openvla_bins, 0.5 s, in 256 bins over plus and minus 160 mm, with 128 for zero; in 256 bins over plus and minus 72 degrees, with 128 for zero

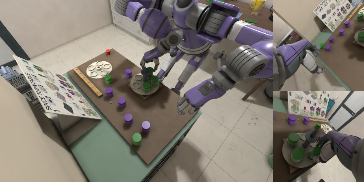R 75 -122 791, 2 64 77, -99 -9 10, 34, tips 15 22 124, 23 71 126, 6 71 125, -10 42 56. L 197 62 514, 3 62 79, 94 -29 19, 50, tips 15 -14 124, 24 -79 125, 7 -79 125, -10 -40 66. Base. Camera 652, -3 -62 -79

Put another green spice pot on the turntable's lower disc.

128 134 136 127 127 128 51 128 128 128 128 128 128 128 128 128 128 128 128 128 128 128 128 128 128 132 128 128 128 128 128 128 128 128 128 128 128 128 128 128 128
